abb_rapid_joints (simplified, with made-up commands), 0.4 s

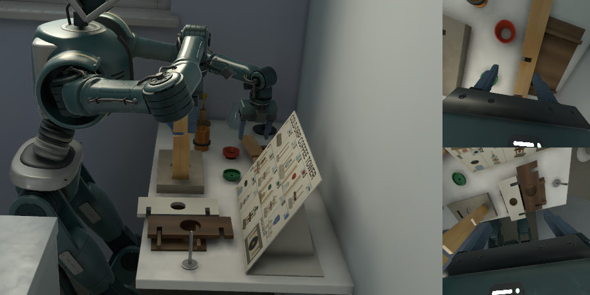R joints 108 44 -84 126 -68 97 -96, 325 -137 299, 0 0 -100, 0 -100 0, 110. L joints 73 28 -76 79 -111 104 -33, 524 190 118, -5 20 -98, 99 16 -2, 72. Torso joints 372. Base. Camera 311 -1570 890, 6 90 -42, 100 -4 6
T_ROB_R: MoveAbsJ [108.4,44.2,-84.4,125.9,-68.4,96.7,-96.2], v10, fine, tool0;
T_ROB_R: g_MoveTo 110.0;
T_ROB_L: MoveAbsJ [73.2,28.4,-75.6,79.1,-111.4,103.7,-33.3], v10, fine, tool0;
T_ROB_L: g_MoveTo 72.4;
Set_torso [372.2];
Set_base [0.0,0.0,0.0];

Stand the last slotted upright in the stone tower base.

T_ROB_L: MoveAbsJ [74.2,24.1,-84.1,67.1,-119.3,105.6,-37.3], v200, fine, tool0;
Set_base [0.2,-0.1,0.0];
